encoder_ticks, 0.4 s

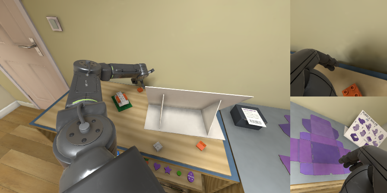R joints -11 123 19 108 103 -53 32, 503 -348 337, 0 0 -100, 100 0 0, 81, tips 13 -10 103, 18 89 104, 3 90 105, -11 90 102, -24 88 86. L joints 82 82 -101 80 51 -66 110, 460 649 76, 21 1 -98, 4 -100 0, 81, tips 13 11 103, 19 -89 104, 5 -89 105, -9 -34 55, -18 -33 50. Torso joints 674. Base. Head 55 42. Camera 101 69 571, 43 61 -67, 82 -58 0
1928,3444,2262,3276,3225,1448,2415,81,13,-10,103,18,89,104,3,90,105,-11,90,102,-24,88,86,2978,2983,903,2963,2623,1296,3302,81,13,11,103,19,-89,104,5,-89,105,-9,-34,55,-18,-33,50,674,0,0,2048,2672,2526

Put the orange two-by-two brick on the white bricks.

1928,3444,2262,3276,3225,1448,2415,81,13,-10,103,18,89,104,3,90,105,-11,90,102,-24,88,86,2956,2973,893,2949,2620,1326,3317,59,12,-3,105,20,-71,106,5,-74,106,-9,-34,55,-18,-33,50,674,0,0,2048,2672,2526
